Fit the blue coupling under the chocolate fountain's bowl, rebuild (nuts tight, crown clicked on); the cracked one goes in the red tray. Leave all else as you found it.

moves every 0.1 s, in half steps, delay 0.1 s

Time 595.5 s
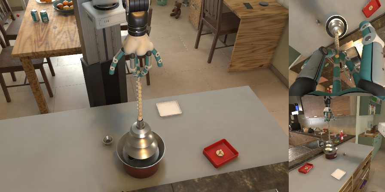C541 R495634438501600494528494404006t500489646i589471645m507509646r494509646l411471645e465563540

hold
hold
R498496504502500502500
hold
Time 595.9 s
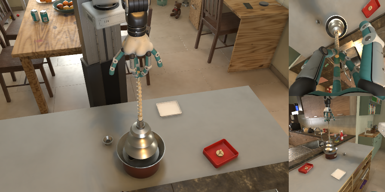C541 R494635438501600494528494404006t500489646i589471645m507509646r494509646l411471645e465563540

hold
R498498502
R498498502498500498500
R498500502
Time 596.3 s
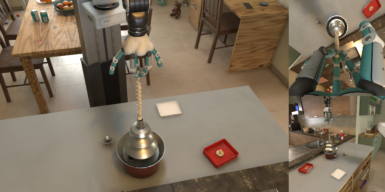C541 R494635438500600495528495404006t500489646i589471645m507509646r494509646l411471645e465564539

R498502502
R498504502
R498506502
R498506502
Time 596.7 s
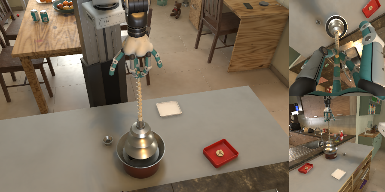C541 R494635438501600494528494404006t500489646i589471645m507509646r494509646l411471645e465563540

R498506502
hold
hold
hold
